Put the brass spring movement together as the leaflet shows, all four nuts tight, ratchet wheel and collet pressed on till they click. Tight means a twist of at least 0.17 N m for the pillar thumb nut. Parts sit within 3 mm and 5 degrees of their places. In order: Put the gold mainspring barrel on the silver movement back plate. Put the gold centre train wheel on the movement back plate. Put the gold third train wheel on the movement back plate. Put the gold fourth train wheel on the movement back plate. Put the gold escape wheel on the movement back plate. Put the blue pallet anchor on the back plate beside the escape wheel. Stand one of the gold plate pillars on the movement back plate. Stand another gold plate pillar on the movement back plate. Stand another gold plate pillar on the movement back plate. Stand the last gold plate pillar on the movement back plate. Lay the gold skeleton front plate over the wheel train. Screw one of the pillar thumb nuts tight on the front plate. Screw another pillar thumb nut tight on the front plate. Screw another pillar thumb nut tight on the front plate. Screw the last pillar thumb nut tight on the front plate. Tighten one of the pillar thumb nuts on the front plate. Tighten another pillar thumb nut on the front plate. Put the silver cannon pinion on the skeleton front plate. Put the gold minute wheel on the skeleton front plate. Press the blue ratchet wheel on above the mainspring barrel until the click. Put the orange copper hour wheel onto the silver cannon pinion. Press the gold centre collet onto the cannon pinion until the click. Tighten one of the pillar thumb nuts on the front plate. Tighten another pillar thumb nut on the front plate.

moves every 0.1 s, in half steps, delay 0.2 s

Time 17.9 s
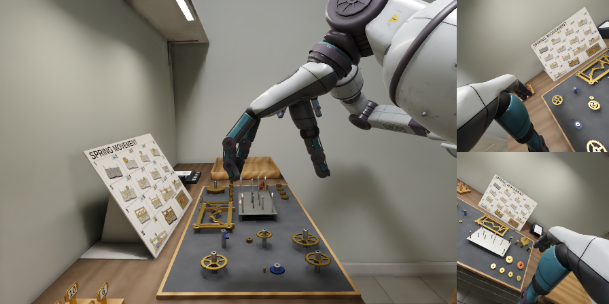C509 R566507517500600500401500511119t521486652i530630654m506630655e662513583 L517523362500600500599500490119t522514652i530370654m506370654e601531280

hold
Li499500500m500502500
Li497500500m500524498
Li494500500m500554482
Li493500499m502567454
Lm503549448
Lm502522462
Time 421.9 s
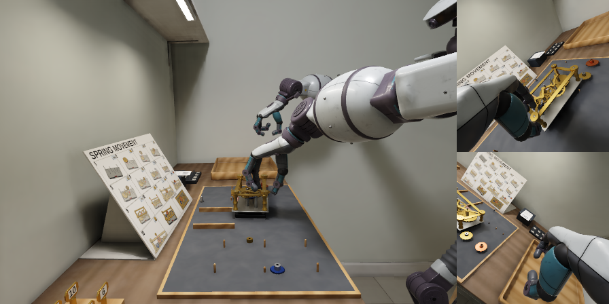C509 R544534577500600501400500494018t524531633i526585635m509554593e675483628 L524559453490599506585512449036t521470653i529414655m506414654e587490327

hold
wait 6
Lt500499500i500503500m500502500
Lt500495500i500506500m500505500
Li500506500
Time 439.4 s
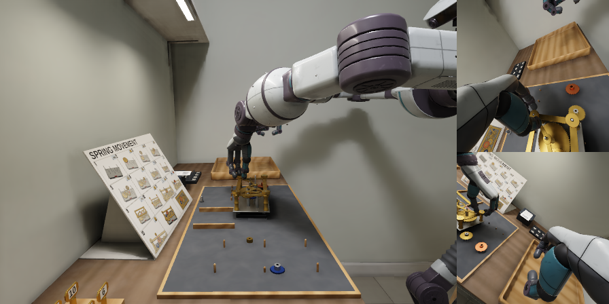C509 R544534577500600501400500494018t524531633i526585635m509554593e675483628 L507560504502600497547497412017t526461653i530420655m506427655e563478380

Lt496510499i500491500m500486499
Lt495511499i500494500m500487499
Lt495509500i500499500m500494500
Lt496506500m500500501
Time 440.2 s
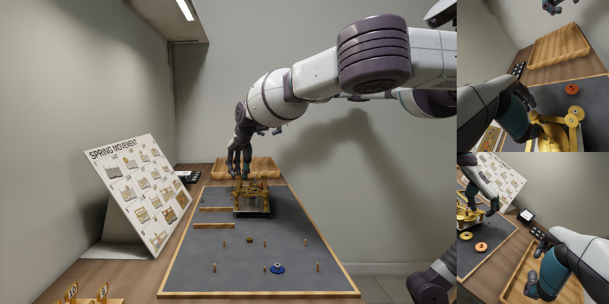C509 R544534577500600501400500494018t524531633i526585635m509554593e675483628 L508560504502600497547497412038t520473653i530415655m506414655e563479381

Lt500499501
Lt501498501
hold
Lt501498500
Lt501497500
hold
Lt502497500
Lt502496499
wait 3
L500490500500500500500t501498500
L500476500
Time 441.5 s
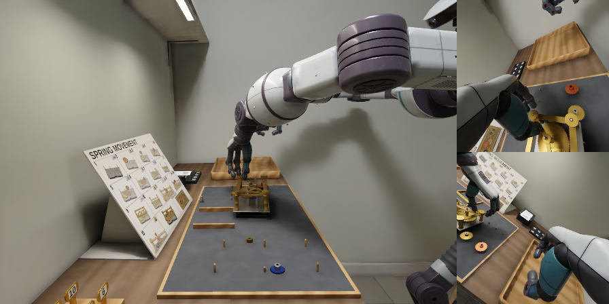C509 R544534577500600501400500494018t524531633i526585635m509554593e675483628 L508560504502600497546497411034t521469653i530415655m506414655e563478381

L500458500502500502500t500501500e503474494
L500448500505500503500
L500450500
L500464500504500501500
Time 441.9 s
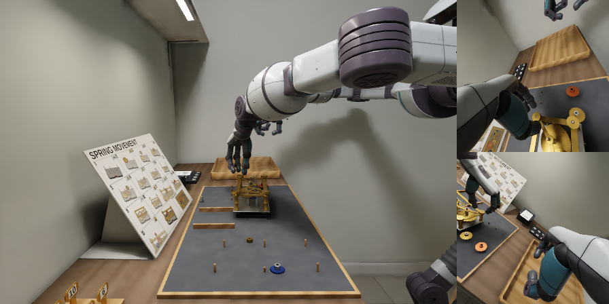C509 R544534577500600501400500494018t524531633i526585635m509554593e675483628 L508552504500600498546498411033t522468653i530415655m506414655e564474379

L500480500
hold
hold
hold
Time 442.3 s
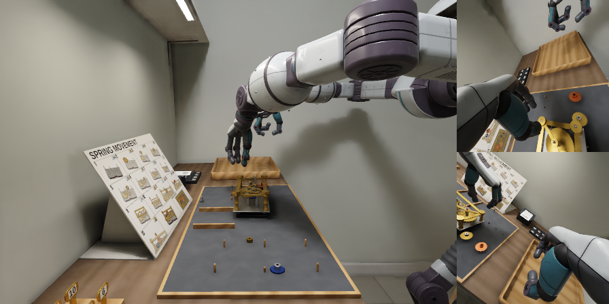C509 R544534577500600501400500494018t524531633i526585635m509554593e675483628 L508547504500600500546500411034t522469653i530415655m506414655e564473377

hold
Lt499505501i499494501m500505497
Lt499518503i497479503m501520483
Lt500530502i494465501m502529462
Lt500538498i493465497m502524449
Lt501529496i495477495m502511458
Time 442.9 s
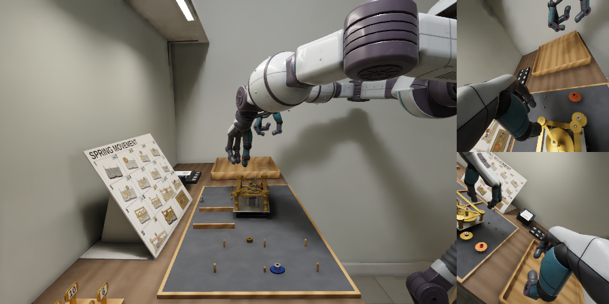C509 R544534577500600501400500494018t524531633i526585635m509554593e675483628 L508547504500600500546500411045t521480655i528401657m507428644e564473377

Lm501503480
Lm500501493
Lm500500496
R500498500 L500498500t500499500i500502500
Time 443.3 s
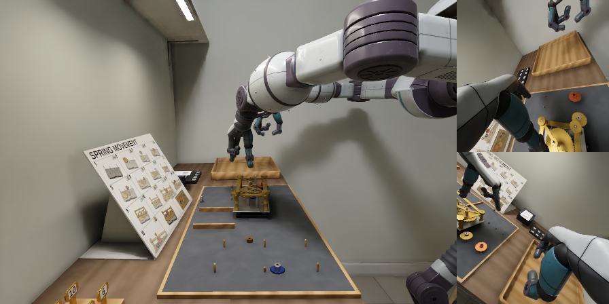C509 R544534577500600501400500494018t524531633i526585635m509554593e675483628 L508547504500600500546500411083t522513652i522373654m509446596e564473377

R500486500 L500486500t500495501i500505501
R495474495500502500500 L501472494500498500500t499492501i499508501
R478476473500510500500 L506460469500494500500t499490501i499507500e510470472
R457490450500520500500 L510458440500490500500t500489500i500506498e519462447
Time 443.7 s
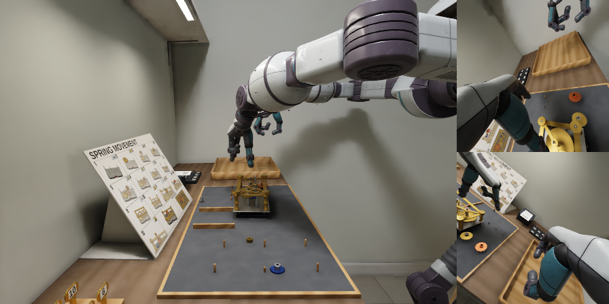C509 R544532577500600501400500494018t524531633i526585635m509554593e674482628 L508546504500600500547500411077t522511653i522380656m509446593e564471377

R442512431500526500500 L512470413500486500500t500489500i500504498e528462423
R437530426500528500500 L516488399500484498500t500489500i500504499e532474415
R433534425502528500500 L518490397500482498500t500490500i500506500e538482410
R435538424502528500500 L520492398500482498500t500490497i500509497e542484411
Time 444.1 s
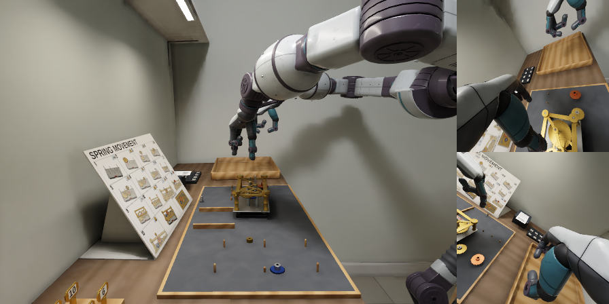C509 R535532566501600500400501509018t524531633i526585635m509554593e657474625 L510539490499600500554500416060t522497653i522388655m509446593e570464361

R435542426500528502500 L522496400500482498500t501489490i501511491e545486415
R435538426500528502500 L518490400500482500500t502489484i502510486e549488416
R437538426502528502500 L518492398498484498500t503491483i503509484e551494418
R435540426502530502500 L520494396498484498500t501493489i502509489e554496422
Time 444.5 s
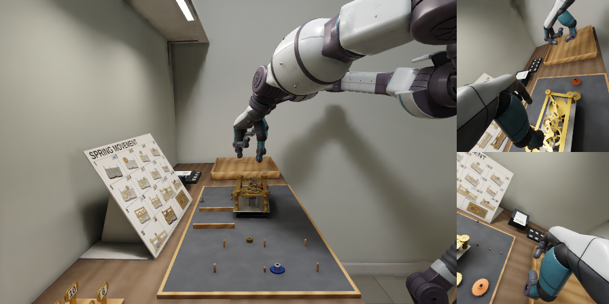C509 R522539552501600500404501528018t524531633i526585635m509554593e638469618 L514537470500600501564501423042t522485650i522399651m509446593e577461347

R433536427502530502500 L518490398500482498500t500493495i501509495e558496423
R435538426502528500500 L520492398500482498500t500494499i501503499e562498425
R435540426500528500500 L520494398498482498500t500499500i500503500e563504429
R435538424500528502500 L518490398498482500500i500502500e567504430
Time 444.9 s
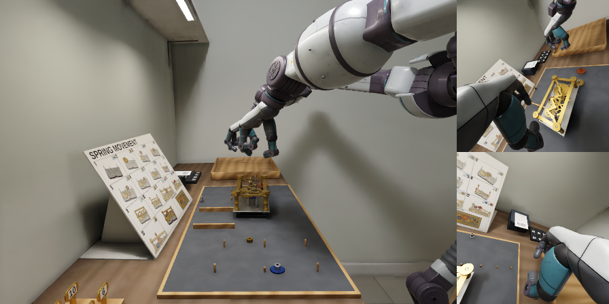C509 R506548534501600500414501550018t524531633i526585635m509554593e607466598 L518535445500600501574500433023t524473633i525412636m509446593e593461325

R435538426502528502500 L520494398500484500500t500499500e569508434
R435538426502528502500 L520492398500484498500t500499499i500501499e572512435
R435538426502528502500 L520492396498482498500t501495498i501504498m500500498e573512441
R435538426502528502500 L518492398498482500500t500498500i500500499m500500501e573516445
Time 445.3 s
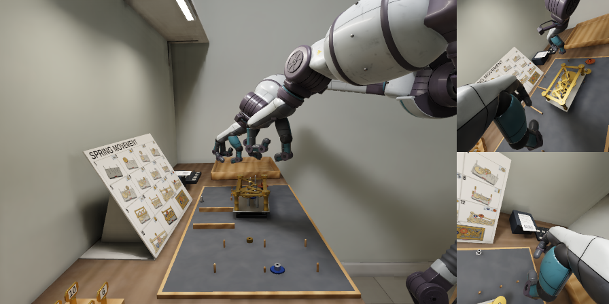C509 R494555520501600500424501565018t524531633i526585635m509554593e592468583 L522534426499600501582501442022t524472634i525414635m509446593e604462313

R435540426500528500500 L518494400500482500500t500498500i500502500m500500499e577518447
R437538428500528502500 L518492398500482498500t500500501i500498501m500500501
R449554440502524502500 L520494398498484498500i500499501
R459558455502518502500 L520490398498484500500
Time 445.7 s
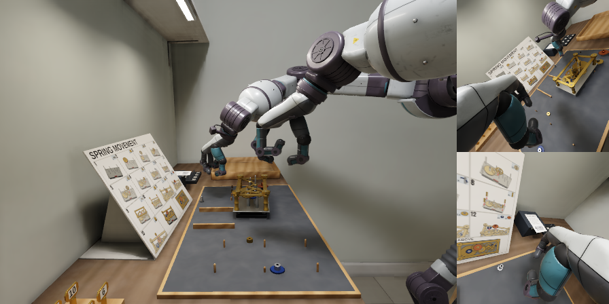C509 R478564502501600499442501582018t524531633i526585635m509554593e573477553 L527532401499600501589501455017t524469633i526416634m509446592e625467298

R479554479 L520492398500482498500e578524463
R493538495500502502500 L520492398500482498500e574522469
R501516504 L520490400498482500500e573524474
R503508504 L520494400498482500500
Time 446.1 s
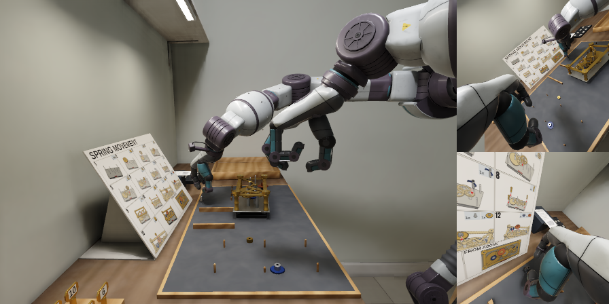C509 R471576494501600500452500588018t524531633i526585635m509554593e568485541 L531530379500600501594500467018t524469633i526415635m509446593e642473290

L518490398498482500500
L518494398498482498500
L517508407500484498500
L515520421500486500500
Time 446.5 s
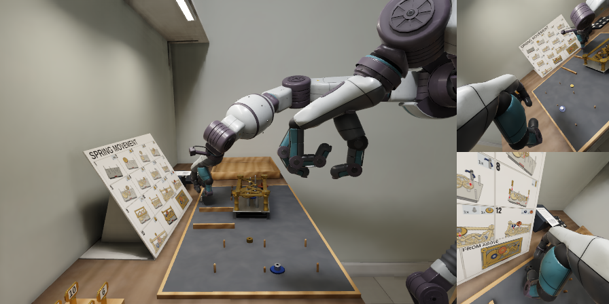C509 R471577494500600500452500587018t524531633i526585635m509554593e569486541 L535528357499600500598501480018t524469633i526415635m509446593e657480285

L509526450498492500500
L503528479
L500518498
L498506502
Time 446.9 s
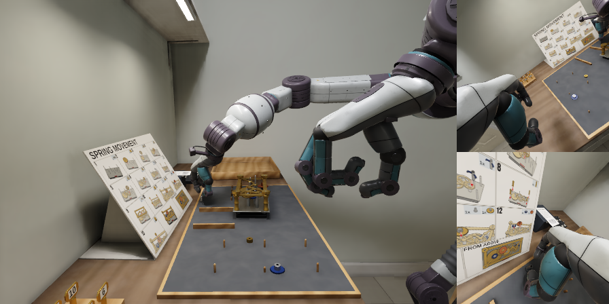C509 R471577494500600500451500587018t524531633i526585635m509554593e569486541 L538532342500600500599500488018t524469633i526415635m509446593e665484284

hold
hold
R500504500t500502500i500498500
R500510500t500505500i500495500
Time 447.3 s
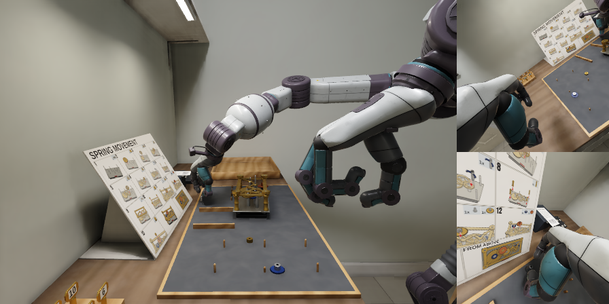C509 R471577494500600500451500587018t524531633i526585635m509554593e569486541 L538534343500600500599500488018t524469633i526415635m509446593e665484284

R500518500
R500522500i501495500
R500522500t500502500i501495500
R500520500i501495500
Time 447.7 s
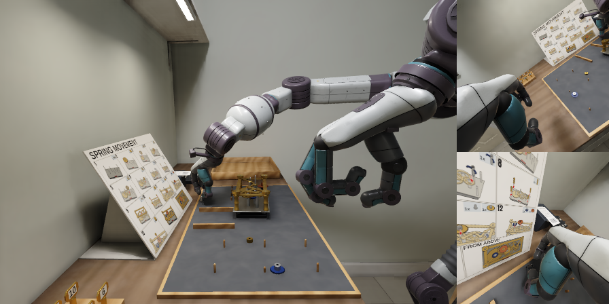C509 R471579494500600500451500587013t524535633i526581635m509554593e568487541 L538534342500600500599500488018t524469633i526415635m509446593e665484284

R500514500t500502500i500495500
R500508500t500503500i500495500
Rt500503500i500495500
Rt500504500i501495500
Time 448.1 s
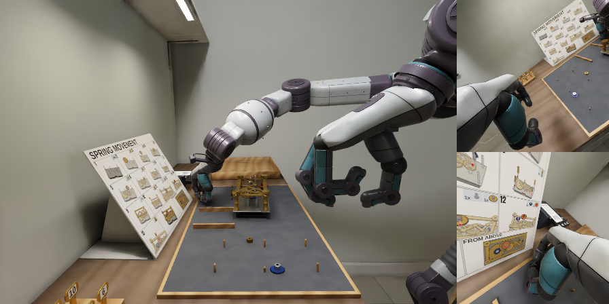C509 R471584494500600500451500587007t524537633i527575635m509554593e568490540 L538534343500600500599500488018t524469633i526415635m509446593e665484284

Rt500504500i501495500
Rt500504500i501495500
Rt500504500i500498500
Rt500502498i500497498m500500499
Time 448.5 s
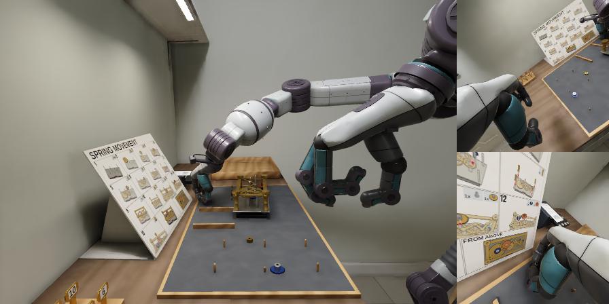C509 R471584494500600500451500587000t524542634i528569636m509554593e568490540 L538534343500600500599500488018t524469633i526415635m509446593e665484284

R500502500t501505496i501495496m500500496
R500500500t501508495i501492494
R500488500i501492495m500500496
R504472499t502509497i502491496m500500496
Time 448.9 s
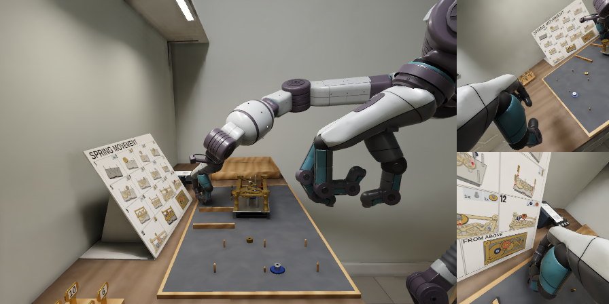C509 R471584494500600500451500587000t524541633i527568636m509554591e568490540 L538534343500600500599500488018t524469633i526415635m509446593e665484284

R518452496500496500500t502508497i502493496m500500496
R537440493500488500500t501506498i501494498m500500496
R559438488500482500500t501507497i501494497m500500496
R577444485500478498500t501508497i501493496m500500496
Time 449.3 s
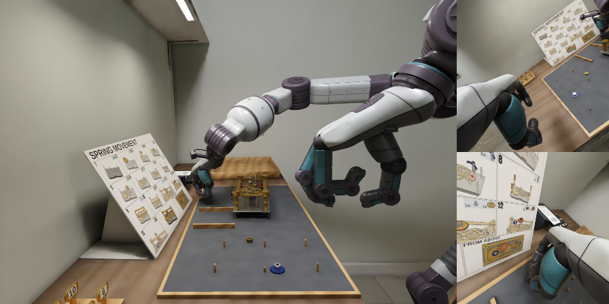C509 R473578494500600500451500587000t524542633i528568636m509554586e569486542 L538534342500600500599500488018t524469633i526415635m509446593e665484284

R585450484500474498500i501492495m500500496
R584450482498474498500t501509496m500500497e531452560
R586452482498474498500t502509496m500501497e532452556
R586450482500474498500
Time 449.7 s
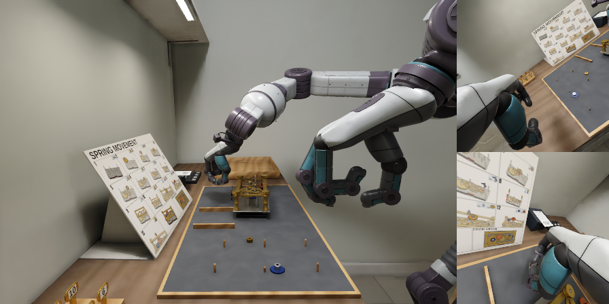C509 R490565491499600501435499576000t524542634i527568636m509554581e576473559 L538534343500600500599500488018t524469633i526415635m509446593e665484284

R587452484499474496500
R582452482499474496500
R578474483500476498500
R567496487500478498500
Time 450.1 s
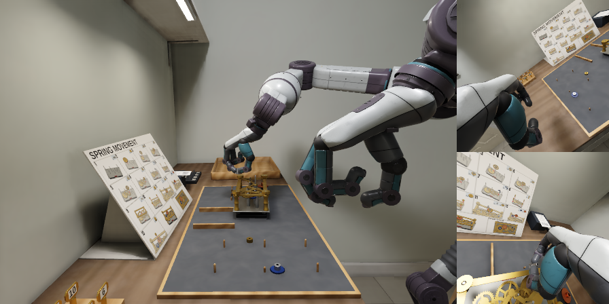C509 R509554487499600500422499562000t524542634i527568636m509555579e583464569 L538534342500600500599500488018t524469633i526415635m509446593e665485284

R539514492
R514524496499496496500e498504498
R502520498
hold
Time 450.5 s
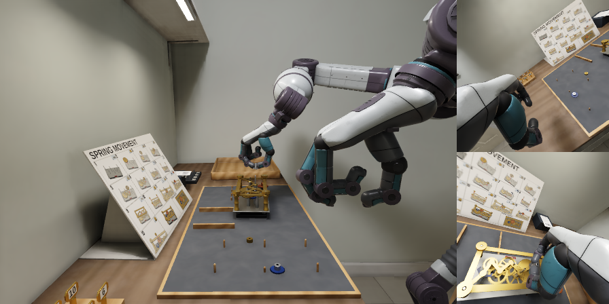C509 R520553485499600500415499552000t524542634i527568636m509555579e585464573 L538534343500600500599500488018t524469633i526415635m509446593e665484284

hold
R500498500
hold
hold
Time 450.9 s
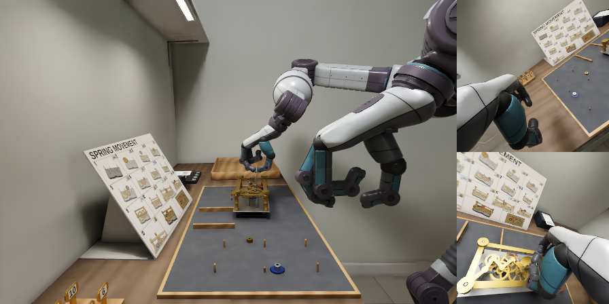C509 R520555484500600500415500552000t524542634i527568636m509555579e585464572 L538534342500600500599500488018t524469633i526415635m509446593e665483284

hold
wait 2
R500498498504500499500
R497498496508500499500
R497498494512500496500
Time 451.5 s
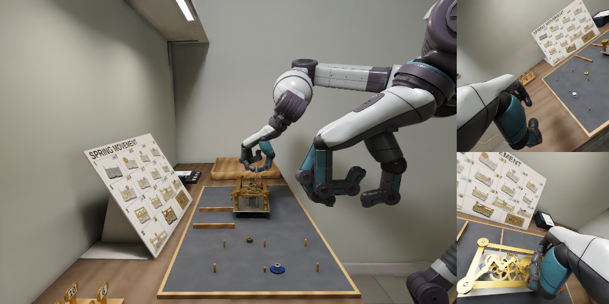C509 R520555484501600501415500552000t524542634i527568636m509555579e584464572 L538534343500600500599500488018t524469633i526415635m509446593e665483284

R497500494514500496500
R497500492514500496500
R497500494513500494500
R495500495513500494500
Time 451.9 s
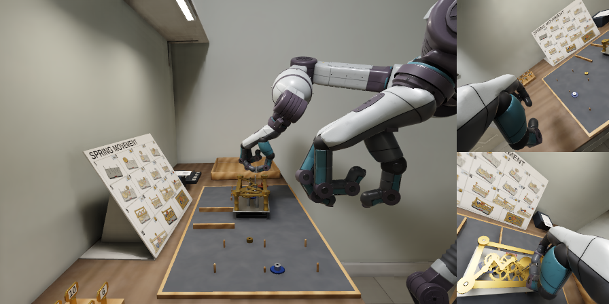C509 R520555483503599510414498552000t524542634i527568636m509555579e581462566 L538534342500600500599500488018t524469633i526415635m509446593e665483284

R497500494516500496500
R497500494516500496500
R497500494514500496500
R497500494512500496500
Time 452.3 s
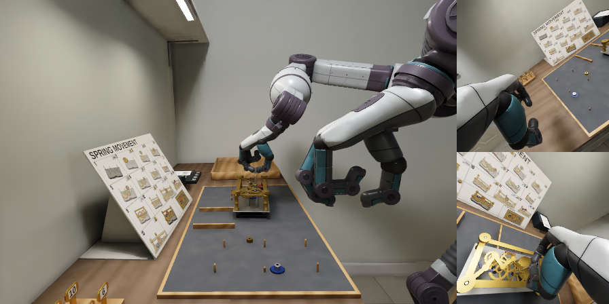C509 R519555483507598519414496551000t524542634i527568636m509555579e579461560 L538534343500600500599500488018t524469633i526415635m509446593e665483284

R497500496510500497500
hold
hold
R500500500
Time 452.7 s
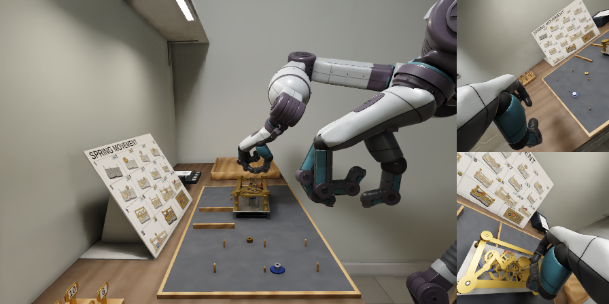C509 R519555482509596527414494551000t524542634i527568636m509555579e576460554 L538534342500600500599500488018t524469633i526415635m509446593e665483284

hold
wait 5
R500502502502500498500
R498506502504500497500
R498506502
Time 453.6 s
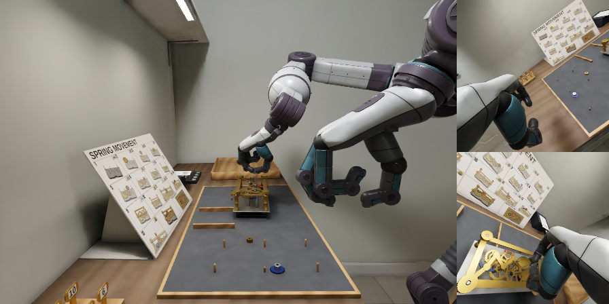C509 R519555482510596527414494551000t524542634i527568636m509555579e576460554 L538534343500600500599500488018t524469633i526415635m509446593e665483284

R500504502502500498500
hold
R500504500
R500506500500510500500
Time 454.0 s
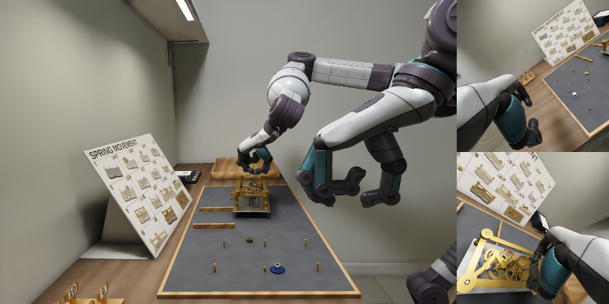C509 R519556483511595529414495551000t524542634i527568636m509555579e575460553 L538534342500600500599500488018t524469633i526415635m509446593e665483284

R500510500500520500500
R500510500500526500500
R498508498500526500500
R498506498500522500500
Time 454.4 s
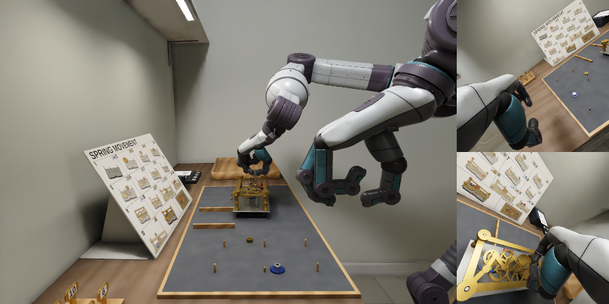C509 R519558483515595527421495561000t524542633i527568636m509555579e574463550 L538534343500600500599500488018t524469633i526415635m509446593e665483284

R498502498500518500500
R500502498502510500500
R498500498502504500500
R498500498
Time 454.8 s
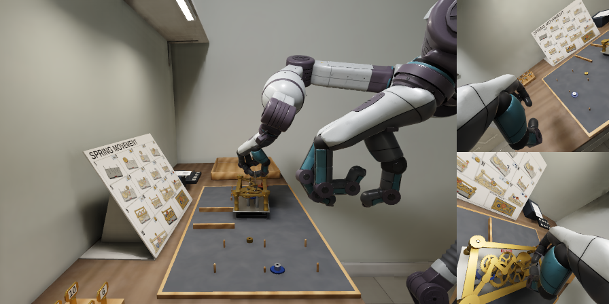C509 R519558483518595525430495571000t524542633i527568636m509555579e573465548 L538534343500600500599500488018t524469633i526415635m509446593e665483284

hold
R498502498
R498514498
R498526498
R498530498
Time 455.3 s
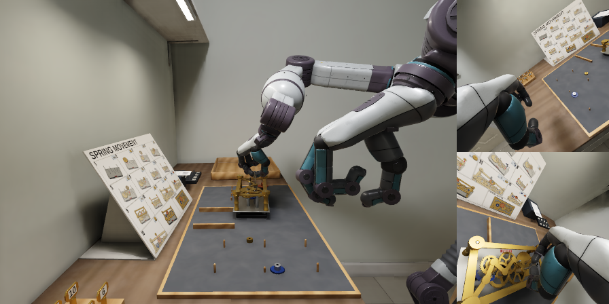C509 R519559483518595525430495571000t523542634i527568636m509555579e572465547 L538534343500600500599500488018t524469633i526415635m509446593e665483284

R498526498
hold
hold
hold
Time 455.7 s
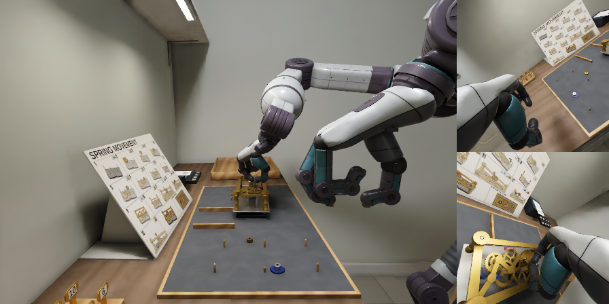C509 R519564483518595525430495571000t523542634i527568636m509555579e572468546 L538534343500600500599500488018t524469633i526415635m509446593e665483284

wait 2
R498502498498498500500t502505498i501496498
R498502498498496500500t501500500i500499500
Rt500499500i500501500
hold
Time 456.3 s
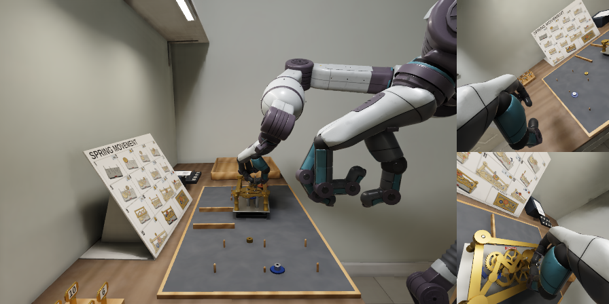C509 R519564483518595525429495571000t524542634i527568636m509555579e572468547 L538534343500600500599500488018t524469633i526415635m509446593e665483284

R500500500t500498500i500502500
R500496500t500498500
R500486500t500495500i499507500m500499504
R500474502t500493500i498510499m500498508
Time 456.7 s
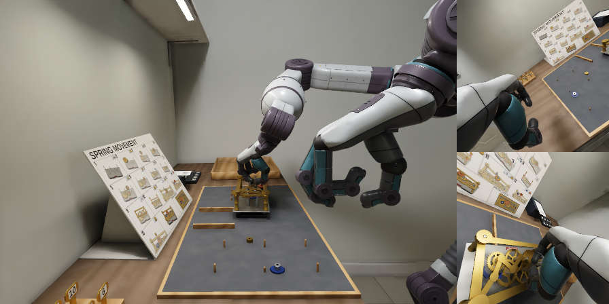C509 R519564483518595525429495570002t524540634i527570636m509555579e572468547 L538534342500600500599500488018t524469633i526415635m509446593e665483284

R503452506498496498500t500491501i498512499m500498509
R506440513496492499500t501490501i499512500m500500508e520456529 Le500502500
R512456531490484501500m499501506
R521484548484476502500t500497499m499501505
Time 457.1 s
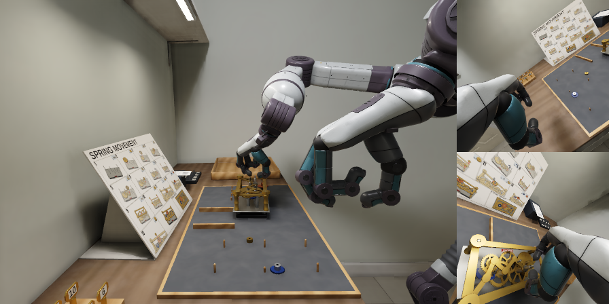C509 R519555484517596524427496568017t524531634i526582635m509553588e574462551 L537534342500600500599500488018t524469633i526415635m509446593e665483284

R524498555482470503500t500501499
R522500557482470504500
R524500555482470504500
R524500553483470506500
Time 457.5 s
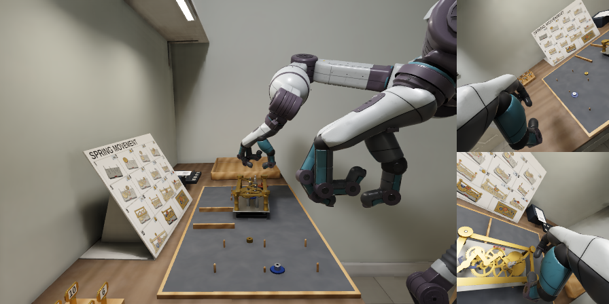C509 R524553494511598516415501552021t524529633i525587636m508554593e585460572 L538534343500600500599500488018t524469633i526415635m509446593e665484284

R524504553483470506500
R524516555485470508500
R521544552485472508500
R518572542487476506500e559546562
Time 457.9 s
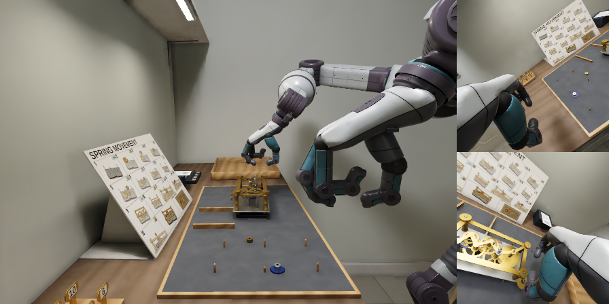C509 R528554505503600506405501531021t524529633i525587636m508554593e602464593 L538534342500600500599500488018t524469633i526415635m509446593e665484284

R510586527492486503500
R504584512496494503500
R500564502
R500540500
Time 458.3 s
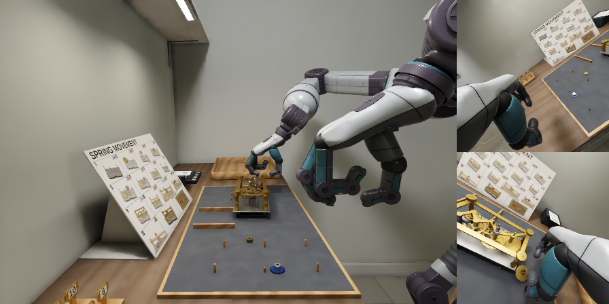C509 R531571511500600501402500519021t524529633i525587636m508554593e609474601 L538534343500600500599500488018t524469633i526415635m509446593e665484284

R500518500
hold
hold
hold
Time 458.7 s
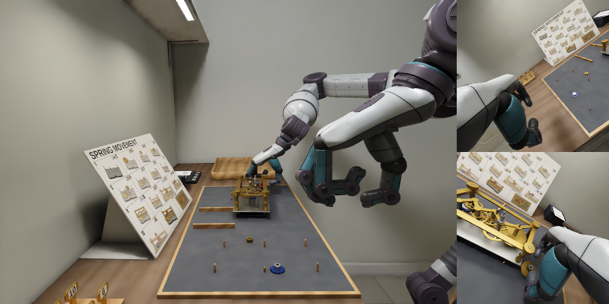C509 R531576511500600500402500519021t524529633i525587636m508554593e608477601 L538534343500600500599500488018t524469633i526415635m509446593e665484284

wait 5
R500506500t500504500i500496500
R500510500t500505500i500495500
R502514500i500495500
R500516500t500503500i501495500
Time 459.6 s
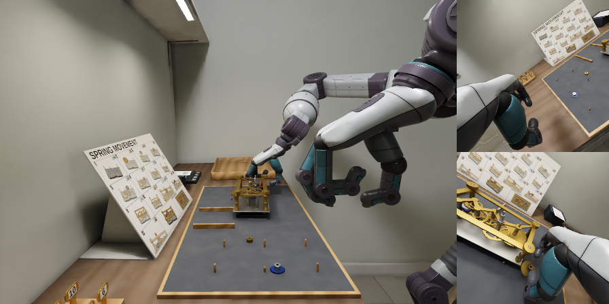C509 R531577511500600500402500519018t524531633i525585636m508554593e608478601 L538534342500600500599500488018t524469633i526415635m509446593e665484284

R500516500i501494500
R500514500t500502500i501494500e493502493
R500510500t500502500i501494500
R500506498t500503500i501494500
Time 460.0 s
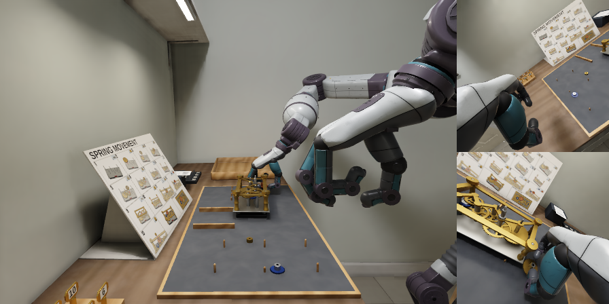C509 R531580511500600500402500519011t524535634i526578636m508554593e607479600 L538534343500600500599500488018t524469633i526415635m509446593e665484284

Rt500503500i501495500
Rt500504500i500495500
Rt500504500i500495500
Rt500505500i500494500
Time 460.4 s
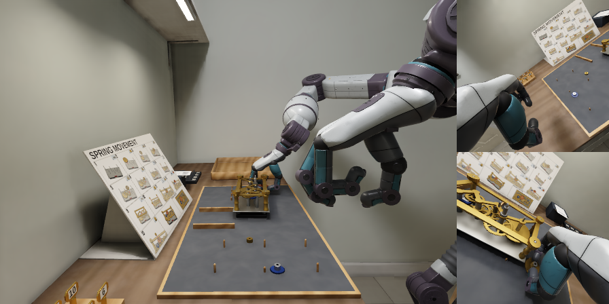C509 R531581511500600500402500519004t524538634i528572636m508554593e607479600 L538534343500600500599500488018t524469633i526415635m509446593e665484284

Rt500505499i500500499
Rt500502499i500497498
Rt500504497i501494496m500500497
Rt501506496i502491495m501499496
